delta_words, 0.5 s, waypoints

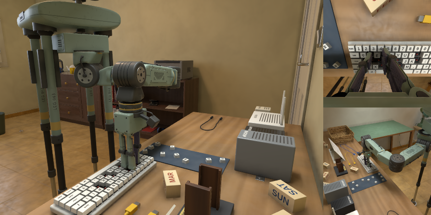R -85 290 571, 0 100 0, -48 0 -88, 26. Base. Camera 1061, 0 23 97, 100 0 0

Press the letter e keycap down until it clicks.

R left 9 up 4 near 17 tipnear 3 tipleft 2 B500500500
